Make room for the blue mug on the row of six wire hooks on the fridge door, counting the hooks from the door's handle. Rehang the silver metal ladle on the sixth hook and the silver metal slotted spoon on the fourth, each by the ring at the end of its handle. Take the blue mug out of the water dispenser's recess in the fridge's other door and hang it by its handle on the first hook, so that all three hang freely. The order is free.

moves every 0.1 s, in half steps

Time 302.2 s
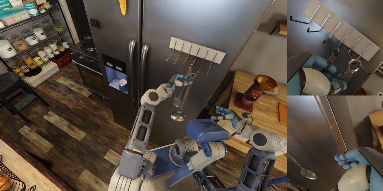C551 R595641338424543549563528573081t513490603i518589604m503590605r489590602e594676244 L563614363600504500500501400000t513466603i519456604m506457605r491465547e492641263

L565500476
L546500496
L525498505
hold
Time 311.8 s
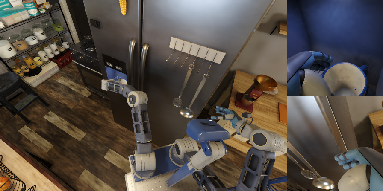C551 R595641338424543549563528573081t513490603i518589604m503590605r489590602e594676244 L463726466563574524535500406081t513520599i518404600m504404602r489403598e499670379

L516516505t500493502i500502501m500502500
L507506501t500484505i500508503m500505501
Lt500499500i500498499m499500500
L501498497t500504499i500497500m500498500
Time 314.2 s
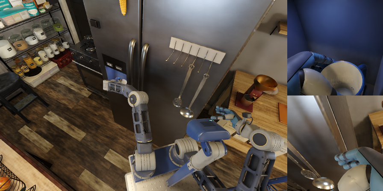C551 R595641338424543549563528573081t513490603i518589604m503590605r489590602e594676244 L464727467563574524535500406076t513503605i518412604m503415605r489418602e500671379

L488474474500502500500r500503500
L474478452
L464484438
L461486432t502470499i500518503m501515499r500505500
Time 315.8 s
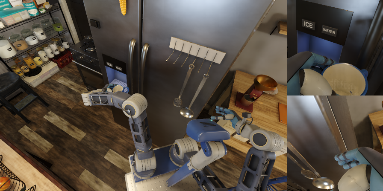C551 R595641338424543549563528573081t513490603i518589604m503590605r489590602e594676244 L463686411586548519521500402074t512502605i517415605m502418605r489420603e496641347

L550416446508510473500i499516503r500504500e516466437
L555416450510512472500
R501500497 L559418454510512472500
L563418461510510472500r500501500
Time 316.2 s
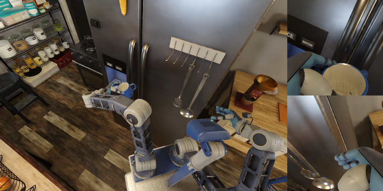C551 R595641338424543549563528573081t513490603i518589604m503590605r489590602e594676244 L476667401595528514514503401074t512503605i517415606m502418606r489422602e500634332

L568418466510510472500
L570420469510510472500
L571422471510510472500
L572420473509510470500
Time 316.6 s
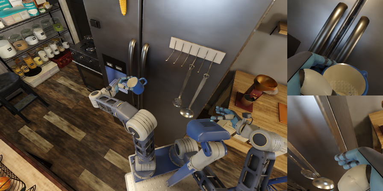C551 R595641338424543549563528573081t513490603i518589604m503590605r489590602e594676244 L491649394599507508508509401074t512503605i517415606m502418606r489421602e504630315

L573420474509510470500
L572418473510510472500
L571418471510510472500
L568418470509510470500
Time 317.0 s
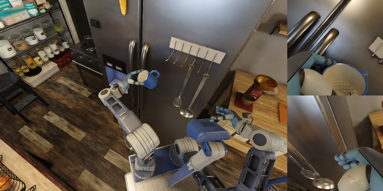C551 R595641338424543549563528573081t513490603i518589604m503590605r489590602e594676244 L507631388599485500502515401074t512503605i517415606m502418606r489421602e506629299

L563420470510508472500
L557424471509508475500i500514503m502512500e489510442
L546436475506506478500e487508455
L531454481505504484500
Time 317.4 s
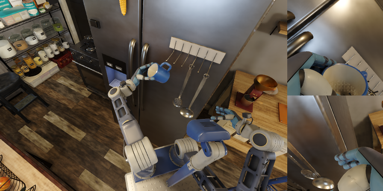C551 R595641338424543549563528573081t513490603i518589604m503590605r489590602e594676244 L518616383595468493500520402074t512503605i518415606m503418606r489421602e504631287

L518472488502502492500
L509488495500502496500
hold
hold
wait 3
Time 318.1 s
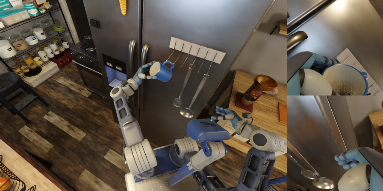C551 R595641338424543549563528573081t513490603i518589604m503590605r489590602e594676244 L519614382594466492499520402074t512503605i518415606m503419606r489421602e504631285

L502500499
hold
hold
Lt503470500i498513502m502512500
hold
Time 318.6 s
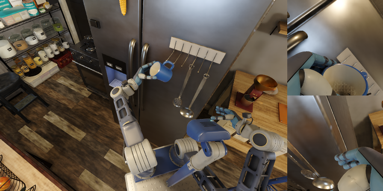C551 R595641338424543549563528573081t513490603i518589604m503590605r489590602e594676244 L520614382594466492499520402074t512503605i518415606m503419606r489421602e504631285

L499496498
L491492505502502499500
L484488509502504499500
L483488511t504469500i499512502m502511500r499500500
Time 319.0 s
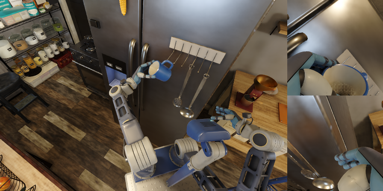C551 R595641338424543549563528573081t513490603i518589604m503590605r489590602e594676244 L518613383594466491498521402074t512504605i518415606m503419606r489421602e504631287

L484490509499504498500
hold
L498496501
Lt503469500i498512502r501501500
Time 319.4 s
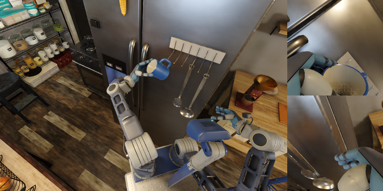C551 R595641338424543549563528573081t513490603i518589604m503590605r489590602e594676244 L516612385593466489496521402074t512504605i518415606m503419606r488421602e504630290

hold
L502498499
L507498512501504497500
L514500526501506497500
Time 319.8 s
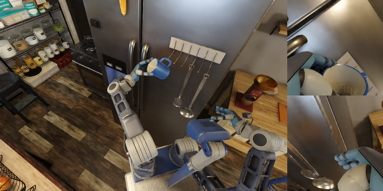C551 R595641338424543549563528573081t513490603i518589604m503590605r489590602e594676244 L517612387593465487494521402074t512504605i517415606m503419606r489421602e504630292

L518504533499506498500
L516508530501506497500
L519512526500504496500
L519514522500502491500
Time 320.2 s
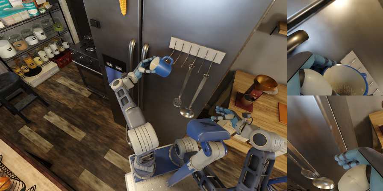C551 R595641338424543549563528573081t513490603i518589604m503590605r489590602e594676244 L520614393592463484492521403074t512504605i517415606m503419606r489421602e506629300

L517516516501500488500
L515514510501500488500
L512510505500500491500t504469500i498511502r500500501
L510510501501500493500
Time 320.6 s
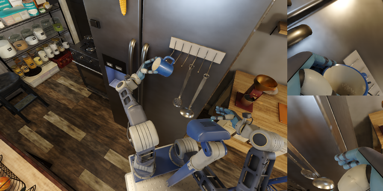C551 R595641338424543549563528573081t513490603i518589604m503590605r489590602e594676244 L523617396589457484493522403074t512504605i517415606m503419606r489421603e506629303

L507508501501500493500
L506506499501500493500i499510502r500504500
L504502498
hold
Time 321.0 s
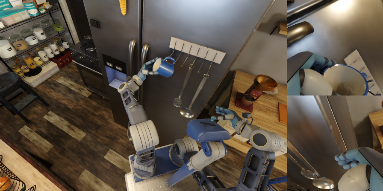C551 R595641338424543549563528573081t513490603i518589604m503590605r489590602e594676244 L524618396587453484494523403074t513504605i517415606m503419606r488422603e506629303

Lr500501500
hold
L501500497t502477501i499507502m502508500
Lt500492501i500502501m501503500r500501500
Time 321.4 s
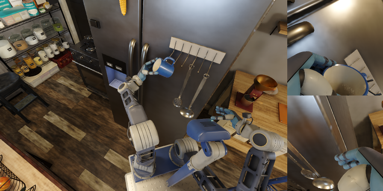C551 R595641338424543549563528573081t513490603i518589604m503590605r489590602e594676244 L524619396587454484494522403074t513504605i517415606m503419606r488422603e506629304

L501498497500500500500t500501500i500499500m500499500r500499500
Lt500503500i500497499m500497500r500497500
Lt500504499i500495498m500495500r500496500
Lt500512494i500487493m500485495r500483496
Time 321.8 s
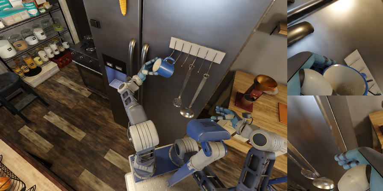C551 R595641338424543549563528573081t513490603i518589604m503590605r489590602e594676244 L524619396587454484494522403081t513508604i517413605m503415606r488418603e506629303

Lt500514493m500487495r501485496
Lt500509496i500490495r501488496
Lt500502499m501497499r501495498
hold
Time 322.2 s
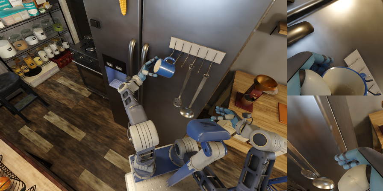C551 R595641338424543549563528573081t513490603i518589604m503590605r489590602e594676244 L524619396587454484494522403081t513518599i517405602m503403601r489403598e506629303

L497500499
L482506501
L467514502
L456520499
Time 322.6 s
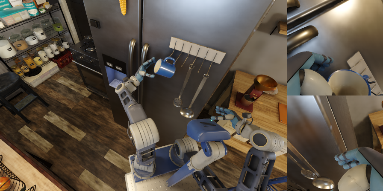C551 R595641338424543549563528573081t513490603i518589604m503590605r489590602e594676244 L520620396587454484494522403081t513517600i517405602m504403602r489403598e507629306

L451522493499500498500
L445522478496500493500
L443518462494500489500
L445516453493500488500
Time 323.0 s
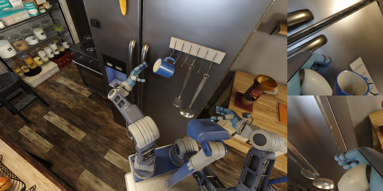C551 R595641338424543549563528573081t513490603i518589604m503590605r489590602e594676244 L507625390584448486495519402081t513517600i517405602m504403602r489403598e506629307

L448514451493500488500
L458510459495502491500
L471506472497502495500
L488502486498500496500
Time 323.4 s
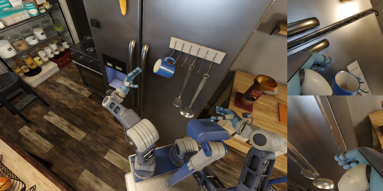C551 R595641338424543549563528573081t513490603i518589604m503590605r489590602e594676244 L499627383581443487496516401081t513517600i517405602m504403602r489403598e505629304

L497500495
hold
hold
hold
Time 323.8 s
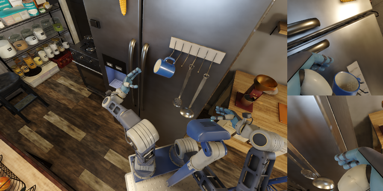C551 R595641338424543549563528573081t513490603i518589604m503590605r489590602e594676244 L498628383581442488496516401081t513517600i517405602m504403602r489403598e505629303

hold
hold
hold
hold
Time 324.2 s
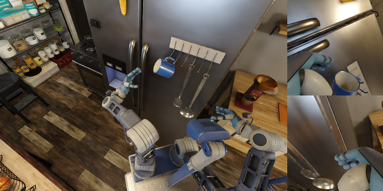C551 R595641338424543549563528573081t513490603i518589604m503590605r489590602e594676244 L499628383581442488496516401081t513517600i517405602m504403602r489403598e505629303

hold
hold
hold
hold
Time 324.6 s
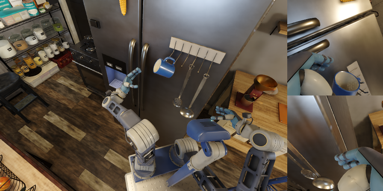C551 R595641338424543549563528573081t513490603i518589604m503590605r489590602e594676244 L499628383581442488496516401081t513517600i517405602m504403602r489403598e505629303

hold
hold
hold
hold
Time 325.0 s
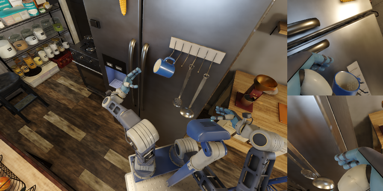C551 R595641338424543549563528573081t513490603i518589604m503590605r489590602e594676244 L499628383581442488496516401081t513517600i517405602m504403602r489403598e505629303

done
